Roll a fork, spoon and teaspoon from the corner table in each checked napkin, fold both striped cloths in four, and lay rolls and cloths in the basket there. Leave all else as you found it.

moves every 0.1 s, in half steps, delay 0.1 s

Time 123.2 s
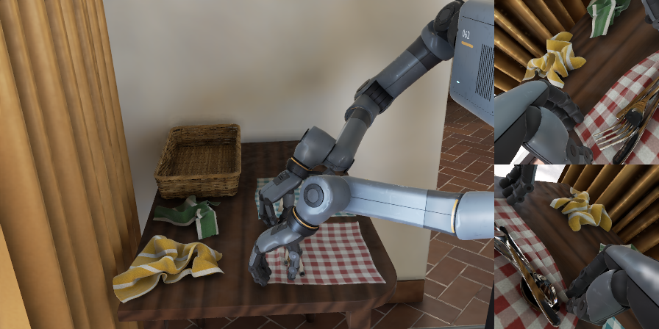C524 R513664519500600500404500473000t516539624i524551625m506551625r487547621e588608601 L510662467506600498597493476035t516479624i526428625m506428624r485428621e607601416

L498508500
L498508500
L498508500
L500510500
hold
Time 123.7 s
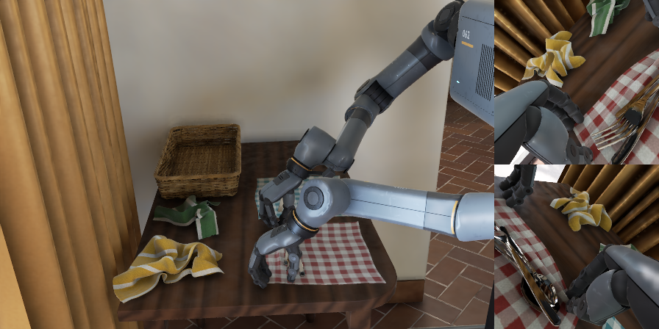C524 R513664519500600500404500473000t516539624i524551625m506551625r487547621e588608601 L510663467506600499597494476034t516479624i526429625m506428624r485428621e607601416

hold
L504510500t501493499i500505500m500504500r500505500
L506510499
L506510499t500494500m500505500r500505500
L508510497t500496500i500505500m500504500r500505500
L508510497t500497500m500504500r500505500
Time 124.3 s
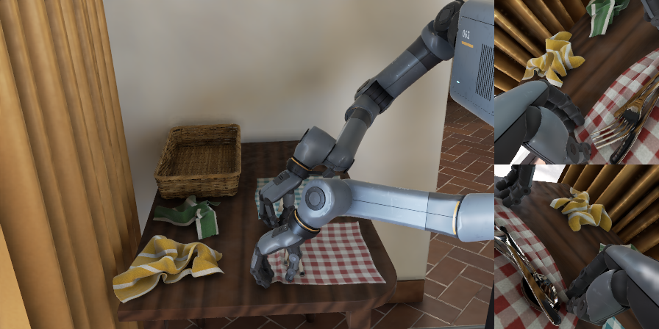C524 R513664519500600500404500473000t516539624i524551625m506551625r487547621e588608601 L511663467505600499597494476022t517472624i525434624m506433624r486433621e608601416

L508510497t500496500i500504500m500504500r500505500
L508510497t500496500i500504500m500504500r500505500
L508508497t500496500i500504500m500504500r500505500
L508508497t500496500i500504500m500504500r500505500
L508508497t500496500i500504500m500504500r500505500
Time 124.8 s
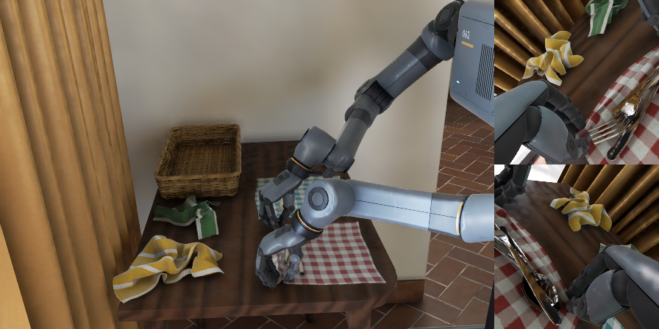C524 R513664519500600500404500473000t516539624i524551625m506551625r487547621e588608601 L512663467506600499597494476012t517467624i525440624m506439624r486441621e609601415

L507508495t500496500i500504500m500504500r500505500
L505508495t500496500i500504500m500504500r500505500
Lt500495500i500504500m500504500r500505500
Lt500495500i500504500m500504500r500506500
Lt500495500i500505500m500505500
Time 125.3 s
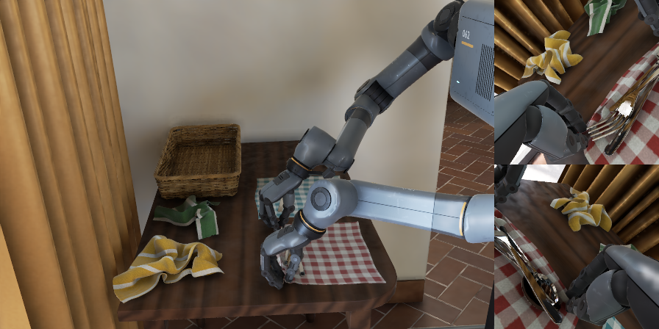C524 R513664519500600500404500473000t516539624i524551625m506551625r487547621e588608601 L513663467506600499597494476000t517461624i524445625m506446624r487449621e610601415

Lt500494500i500501500m500505500
Lt500493499m500505500
Lt501492497i499506498m500501499
Lt502485495i499511497m500503498
Lt503478491i499515495m500505497
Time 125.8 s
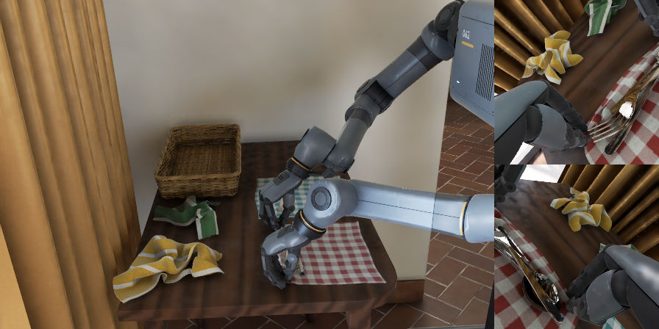C524 R513664519500600500404500473000t516539624i524551625m506551625r487547621e588608601 L513663467506600499597494476000t516459625i524445625m506450625r487453621e610601414

Lt503476490i499516494
hold
Lt504477491
hold
R496504502 L500508496
R494500503 L496502496
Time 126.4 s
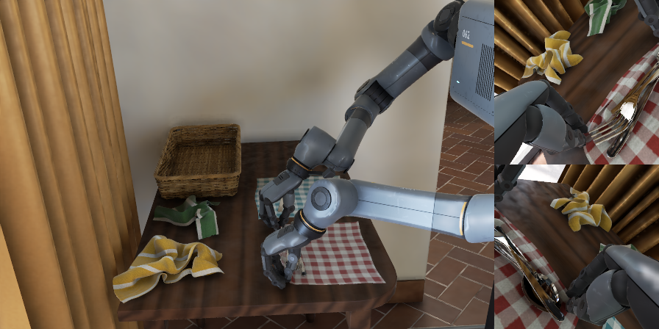C524 R513664519500600500404500473000t516539624i524551625m506551625r487547621e588608601 L513663467506600499597494476000t515458624i524446626m506451624r487453621e610601414

R492494503 L492496497500500500500
R492488501 L492490497
R496486500500500502500 L496486498500500504500
R500486500498502504500 L500484500501498508500
R502486502499504506500 L504486500501496510500
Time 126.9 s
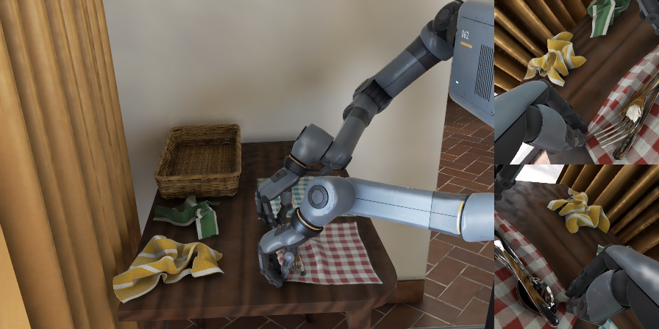C524 R512661520499600500404499473000t516539624i524551625m506551625r487547621e587607601 L512661466504600499597496476000t515458624i524446626m506451624r487453621e610601414

R502486502499504508500 L504486500503496512500
R504486500497504508500 L506486499504496514500
R506486499497504508500 L508486501504494514500
R506488501499504506500 L508488501501496510500
hold
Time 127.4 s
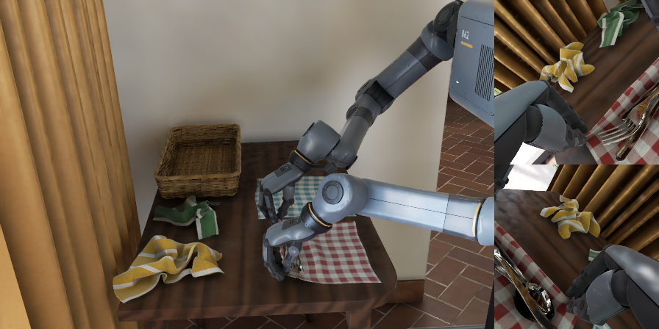C524 R512658520493600498403492476000t516539624i524551625m506551625r487547621e589608602 L513657466493600502598507480000t515458624i524446626m506451624r487453621e616602413

R500500500
L500502500
hold
hold
hold
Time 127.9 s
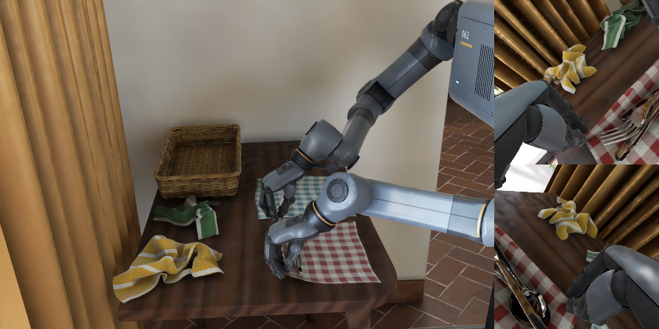C524 R513657520491600498403491477000t516539624i524551625m506551625r487547621e590608603 L513656466492600501598508481000t515458624i524446626m506451624r487453621e617603413

L502500500
L502500500
hold
hold
R510498501498502504500 L508496501503498506500
R516496502497502510500 L516494500503498512500e529504493
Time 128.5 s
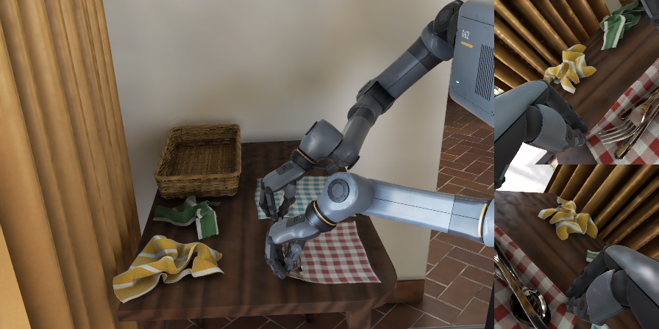C524 R513657520491600498403491478000t516539624i524551625m506551625r487547621e590608603 L514656466491600502598509481000t515458624i524446626m506451624r487453621e617603413

R520494502497502512500 L522494499501498512500
R520494502497502512500 L522496499501498512500
R520498502497502512500 L518498500503498512500
R518500502497502512500e519506510 L518498500503498512500
R518500502497504512500e517506510 L520498500501496512500
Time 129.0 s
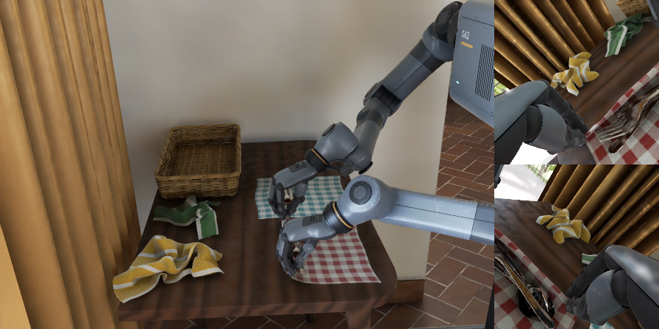C524 R518656520480598496404479480000t516539624i524551625m506551625r487547621e596612605 L518655466480598504596521483000t515458624i524446626m506451624r487453621e626605412

R520500502497504512500 L520500502501496512500
R520502502499502510500 L520502502501498512500
R520502500499502508500 L518502500501498510500
R518504500497502508500 L518504500501498510500
R518504500497504510500 L518504500503498510500
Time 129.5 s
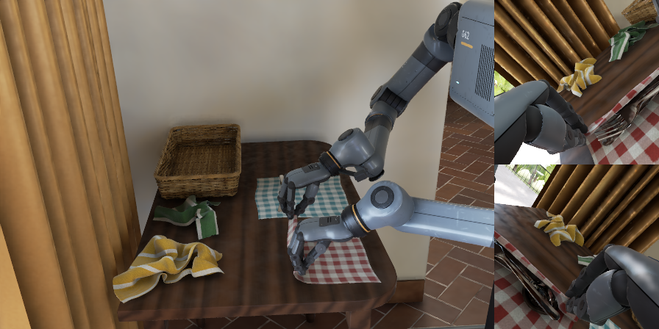C524 R523656520470595495406469483000t516539624i524551625m506551625r487547621e601614607 L523655466469595504594531486000t515458624i524446626m506451624r487453621e637609415

R518506502499504510500 L520506502503498510500
R520506502499502510500 L518506502501498510500
R518506500499500508500 L518506502501498510500
R518508500499500508500 L518506502501498508500
R516508502499500508500 L516508500501500508500e530506519
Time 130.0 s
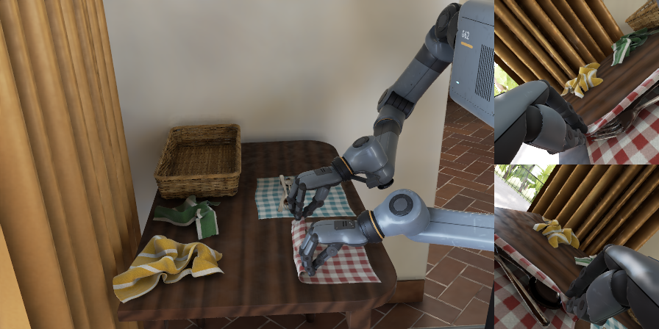C524 R527657520461592494409461485000t516539624i524551625m506551625r487547621e606616608 L528656466461592505591540489000t515458624i524446626m506451624r487453621e647613420

R516508500499500508500 L516510500501500508500e528506519
R510506499
L504502500500500502500
R500500500498500500500 L500500500
hold
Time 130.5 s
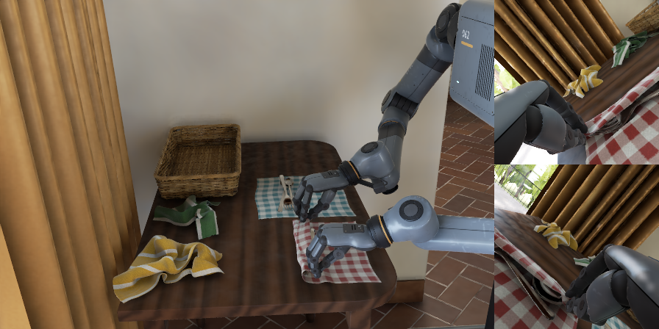C524 R530659520457590493411456486000t516539624i524551625m506551625r487547621e609617609 L531658466456590505589544489000t515458624i524446626m506451624r487453621e653614424

R500500502
hold
hold
hold
R504502500 L504502500
R508502501 L506502499
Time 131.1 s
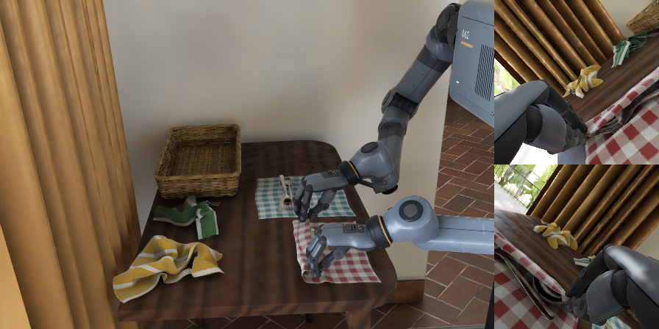C524 R530659520457590493411456486000t516539624i524551625m506551625r487547621e610617609 L531658466456590505589544489000t515458624i524446626m506451624r487453621e653614424

R512502501 L508502499
R512502501 L508502501
R510502501 L508502501
R508504501 L508504499
R510504501 L508504499
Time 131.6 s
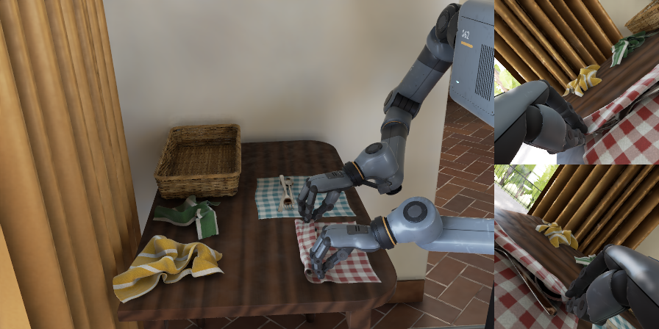C524 R533659521457590493411456486000t516539624i524551625m506551625r487547621e611617610 L533658466456590505589544489000t515458624i524446626m506450624r487453621e655614425

R510502501 L508502499
hold
L502500500
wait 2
Rt503520492i499487495 Lt504478491i499515494
R502498500t502512495i500494497m500499498r500505501 L502498500t503487495i499509497m500499499r500495500
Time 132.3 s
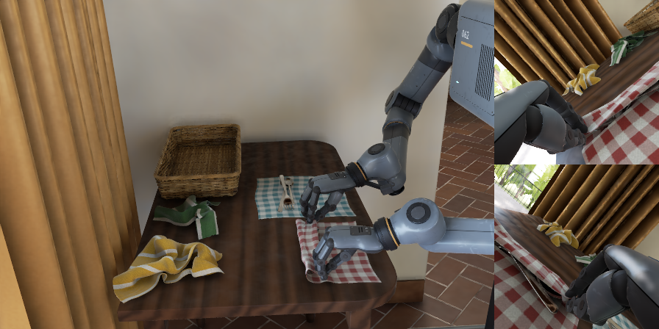C524 R534660521457590493411456486000t516539624i524551625m506551625r487547621e612617610 L534659466456590505589544489000t515458624i524446626m506450624r487453621e657614425

R504496500t501498499i501509501m500509500r499510500 L502496500t502504499i500495500m500492501r499488500
R504496502t501489500i502516501m500511500r498522502 L502496500t502515500i501487499m500480503r499485500
Rt501487500i502518500m500513500r499515500 L502498500t502516500i501485499m500484502r499484501
Ri501513499m500510501r499509499 Lt500514500i501489499m500491499r499490500
Rt500496500i501506498m500506500 Lt500506500i500496500
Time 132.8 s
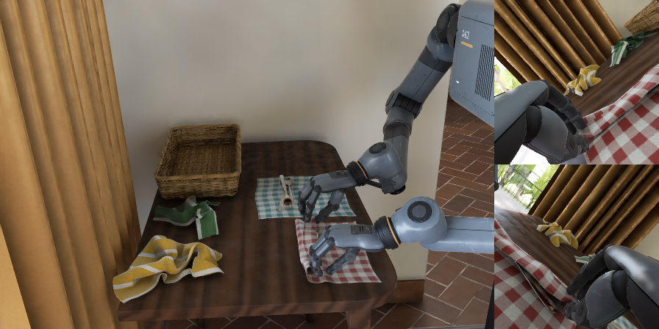C524 R535659521457590493411456486020t517528623i525565625m506564624r486567622e613617610 L535658466456590505589544489021t517471624i525434625m506433626r486435622e657614425

Ri500501499
Rr500501500
hold
hold
hold
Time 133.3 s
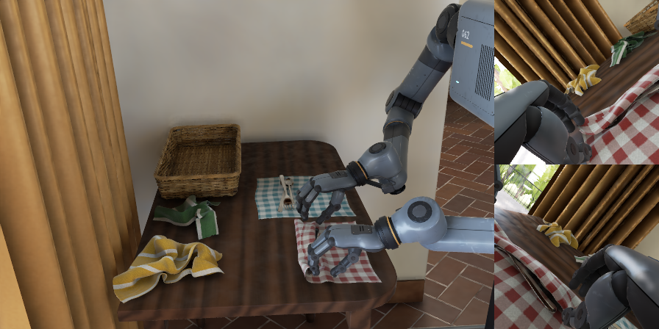C524 R535659521457590493411456486026t517526623i525568624m506568624r486568621e613617610 L535658466456590505589544489026t517475624i525432625m506432625r486432621e657614425

R503492510502500496500 L503494488500500496500
R504486520503500492500e496488521 L503486475499500492500
R505486524501500490500e495486523 L505484475499500490500
R505486522501500490500 L510484483499500488500
R506484519502500486500 L515484488498502484500
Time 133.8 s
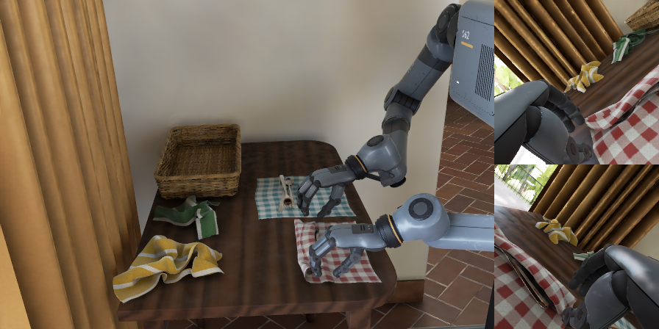C524 R536657524461592494409461485026t517526623i525568624m506568624r486568621e612615614 L536656462461592505591539489026t517475624i525432625m506432625r486432621e656609418

R512484515504498483500 L517486492498502482500
R515486510504498481500 L519488492496502482500
R517486508504498481500 L521488491496502482500
R521486508504498481500 L523488491498502480500
R525488507504498481500 L525490493498502480500
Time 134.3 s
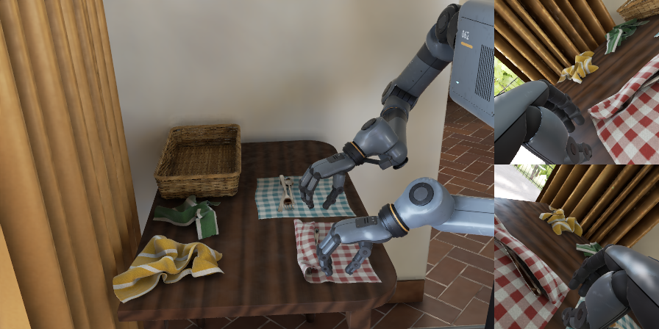C524 R540653528476597496404476483026t517526623i525568624m506568624r486568621e611613617 L541652459476597503596524486026t517475624i525432625m506432625r486432621e651598407

R529488503504498481500 L527490493496502482500
R528488499504498483500 L527490491496502482500
R518492500503498490500 L517494494
hold
hold
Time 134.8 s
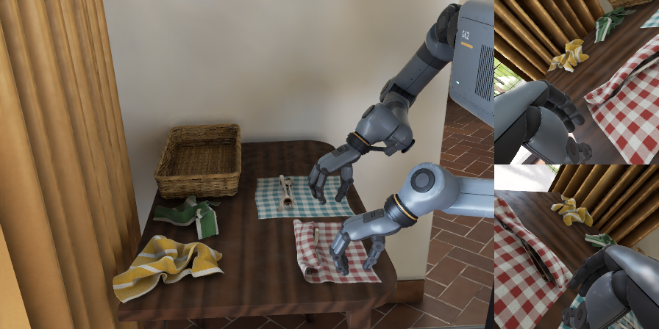C524 R547650529491600499402491481026t517526623i525568624m506568624r486568621e610612618 L548650458491600501598509484026t517475624i525432625m506432625r486432621e647588400

R500500500
hold
hold
hold
L498500498
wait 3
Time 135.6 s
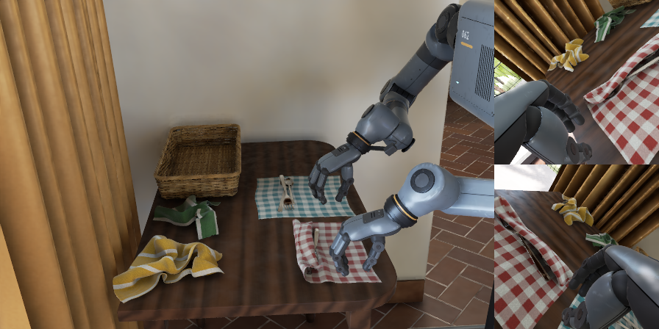C524 R547650529491600499402491481026t517526623i525568624m506568624r486568621e610612618 L548650457491600501598509484026t517475624i525432625m506432625r486432621e647588400

R507500495500486498500t500498500i500501500m500501500r500502500e493484513 L509500505500514498500t500501500i500499500m500498500r500498500
R515500492502472498500e491474523 L517500508500528496500
R517500492502466498500i500501500r500501500e491474525 L519500510498534496500
R517500492502466496500e489476523 L520500512498534498500
R515502492502466496500e486474522 L518502512500534498500
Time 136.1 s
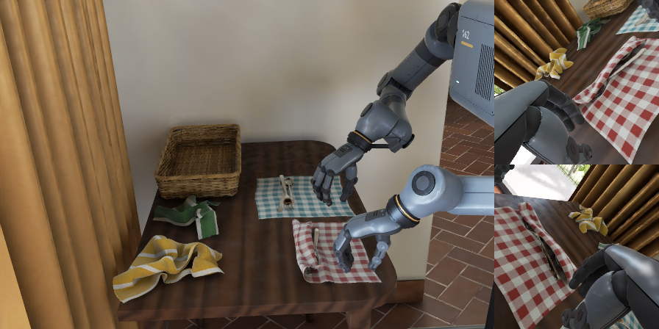C524 R550650527493600498408493461029t517524623i526569624m506569624r485570621e609608622 L551650459493600501593507464028t517476624i526431625m506430625r485430621e645580397

R515502490502466498500 L515502510500534496500
R513502490502466498500 L513502511498534496500
R511504491502466496500 L513502511498534496500
R513504488502466496500 L511504511498534496500
R511504489502466498500 L509504511498534498500
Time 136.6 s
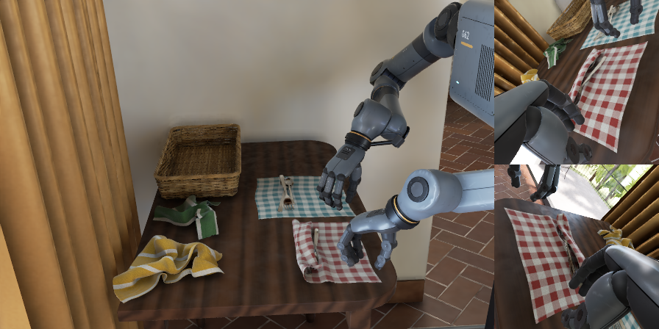C524 R555652524497600499428497431029t517524623i526569624m506569624r485570621e603599627 L556651463497600501574503433029t517476624i526431625m506430625r485430621e635565393

R511504489502466498500 L509504511500534498500
R509506491502466496500 L508504513498534496500
R509506491502466496500 L506506513498534496500
R507508491502466498500 L504508514498534496500
R507514489502466498500 L504514514496534498500
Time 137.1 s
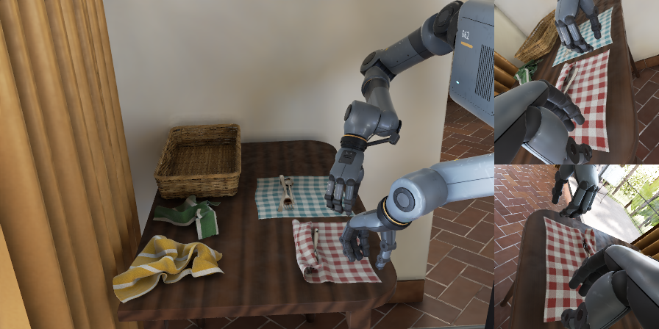C524 R557653522500600500451500413029t517524623i526569624m506569624r485570621e597593628 L558653466500600500552500414029t517476624i526431625m506430625r485430621e627560393

R507522487502466498500 L504520514494534499500
R507526487502466500500 L504526514494534497500
R505528487500468500500 L504526514496532496500
R501518494500480500500 L503516510498520498500
hold
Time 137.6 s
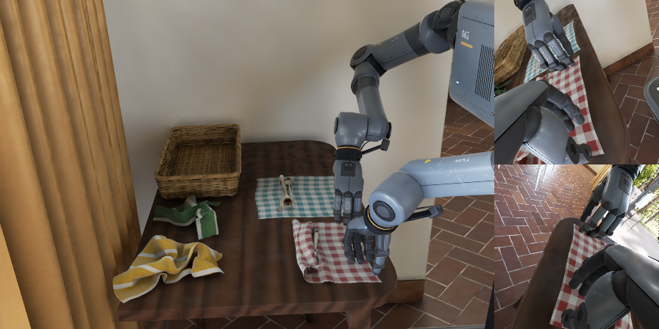C524 R559659518500600501480501402029t517524623i526569624m506569624r485570621e589588625 L559659470501600495523495403029t517476624i526431625m506430625r485430621e619566395

hold
R502498500
hold
hold
R500508498 L500506502
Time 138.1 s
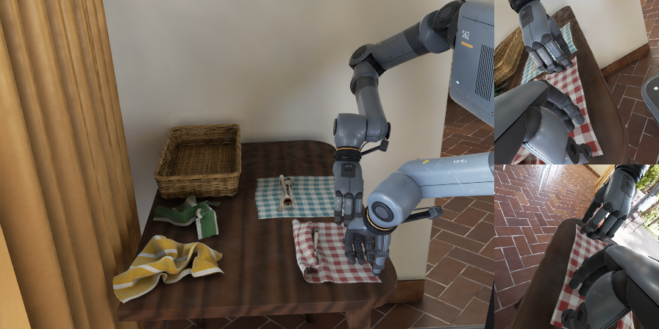C524 R559660519500600501481501402029t517524623i526569624m506569624r485570621e588588624 L559659470501600495522495403029t517476624i526431625m506430625r485430621e618567396

R502514498 L502512504
R504516498 L503514506
R504516498e497502494 L500514504
R502516498e497502494 L503516506
R502514498 L503514506
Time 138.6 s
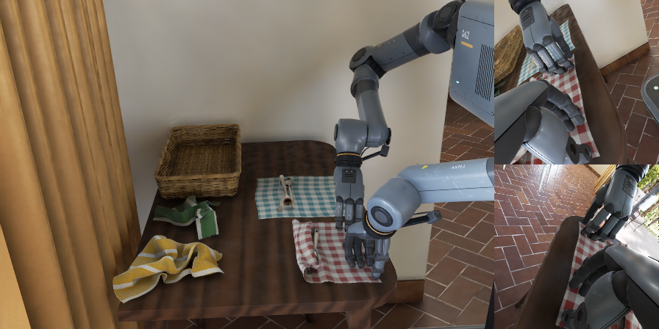C524 R559664518500600501481501402029t516524623i526569624m506569624r485570621e588589623 L559663471501600495522495403029t517476624i526431625m506430625r485430621e618570396

R502510500 L502508502
Li500498500
Rt501501500i500502501 Li500497500
hold
Rt501503501i500500501m500498501r500498500 Lt500496500i500501501m500503500r500503500
R500510498t501505500i500496500m500496500r500496500 L500506500t500494500i500502501m500505500r500505500
R500510496t501506500m500495500r500496500 L500506504i500503500r500505500
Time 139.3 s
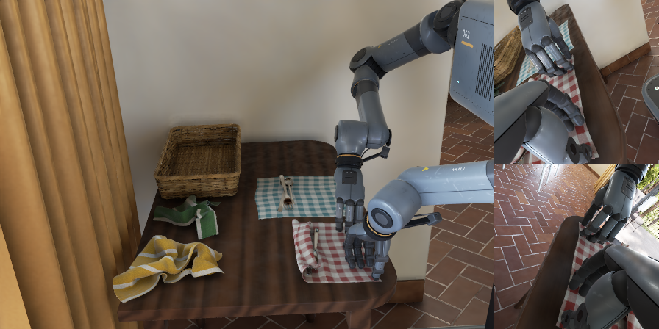C524 R559663517500600501481501402028t516523624i525567625m506568625r485569621e588590622 L559663472501600496522496403025t517474624i525433624m506432624r486432621e618570396

R500510496t501507500i500495500m500495500r500496500 L498508504t500495500i500505500m500505500r500505500
R500510496i500496500m500495500r500496500 L498506502t500495500m500505500r500505500
R498510496t501507499i500496500m500495500r500496500 L500506502t500495500i500503501r500505500
R497512494t501508499i500495500m500495500r500496500 L498506502t500495499i500504500m500505500r500505500
R497510494t501508499m500495500r500496500 L498506502t500495500i500504500m500505500r500505500
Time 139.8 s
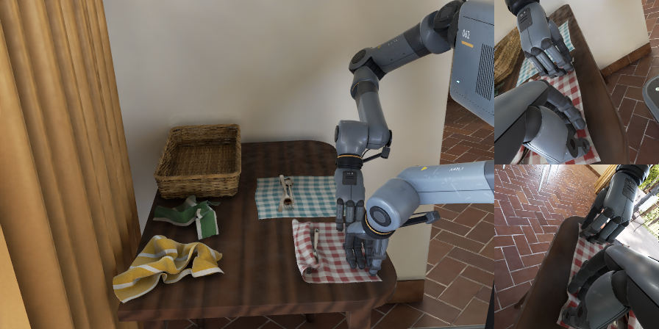C524 R559663516500600501481501402017t516527624i525561624m506560625r486562621e587591621 L559663474501600496522496403009t517466624i525440624m506440624r486440621e617572397

R500510496i500496500m500495500r500495500 L498506502t500496500i500504500m500505500r500506500
R500510496t501506500i500496500m500495500r500495500 L498506502t500496500i500504500m500505500r501506500
R498510496i500496500m500495500r500495500 L498506502t500495500i500504500m500505500r501506500
R498510496t500506500i500496500m500495500r500495500 Lt500495500i500504500m500505500r501506500
Rt500507499i500495500m500494499r500495500 Lt500494500i500504501m500505500
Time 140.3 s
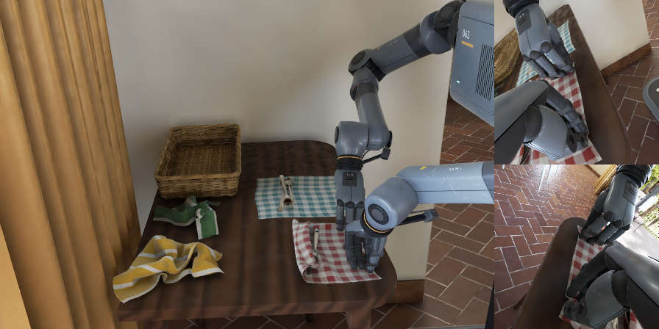C524 R559663514500600501481501402005t516533624i524555625m506553625r487556621e586591620 L559663475501600495522495403000t517461624i524446624m506447625r487448621e616573397

Rt501508500i500495500m500495500r500495500 Lt500494499i500504500m500505500
Rt501508499i500495499r500495500 Li500504499m500502499
Rt502511497i500495498m500497498 Lt501489496i500505498m500503498
Rt502520493i499490496m500494497 Lt503482493i499509496m500505497
Rt503526490i499488495m500492496 Lt503477491i499512495m500507497
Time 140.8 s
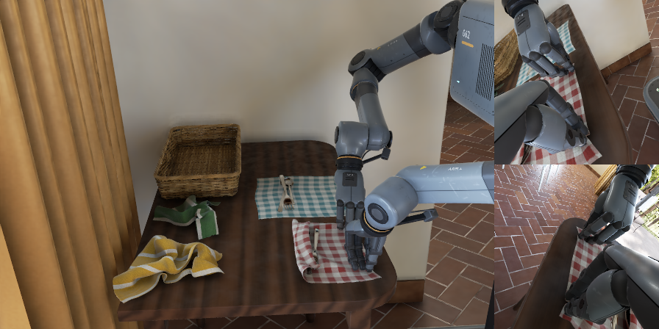C524 R559663514500600501481501402000t516535625i524549624m506549626r487548621e586591620 L559663475501600495522495403000t516458624i524449625m506450625r487452621e616573397

Rm500493496
hold
L500498496
L500490496
hold
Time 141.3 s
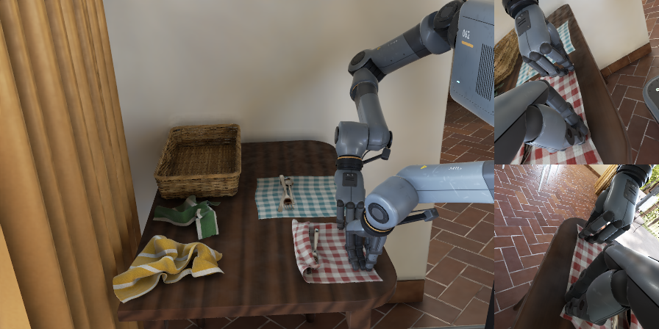C524 R559663514500600501481501402000t515536625i524547624m506549625r487548621e586591620 L559662475501600495522495403000t515455624i524448625m506450625r487452621e617572397

L498496500
hold
Lt501502500i500500499m500499499r500497500
hold
hold
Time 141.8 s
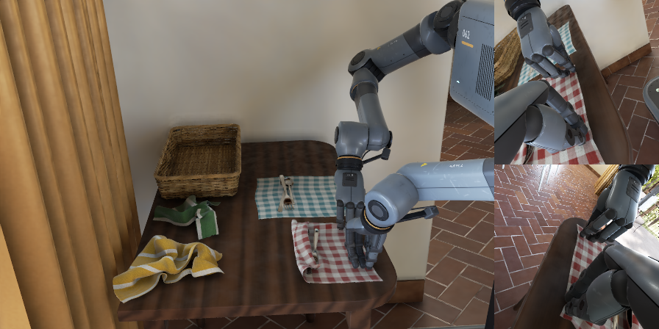C524 R559663514500600501481501402000t515536625i524547624m506549625r487548621e586591620 L559661475501600495522495403000t516457624i524448625m506449625r487451621e617572397

Lt501495498i500504499m500502499
L498502498t501496499m500501500
Lt501497499i500503499
L498502500t501498499
hold
Lt501497499
Lm500501499
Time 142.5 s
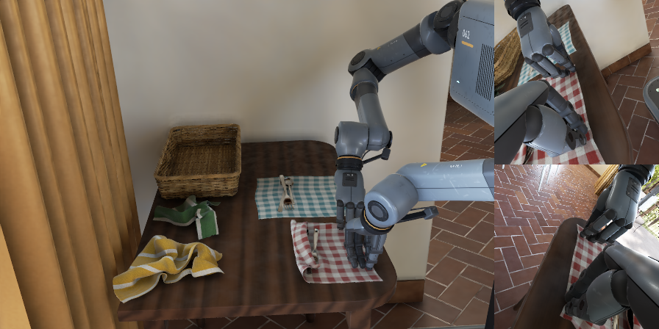C524 R559663514500600501481501402000t515536625i524547624m506549625r487548621e586591620 L559661475501600495522495403000t516458624i524448625m506449624r487449621e617572397

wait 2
L500500496t501497499i500501500r500499500
L499500494502500500500t500504500i500495501m500494501r499493500
L499502492t500514500i501488501m500486501r499484501
L499502492502500502500t500518500i502483500m500484500r498483500
L499502492t500515500m500488499r499489499
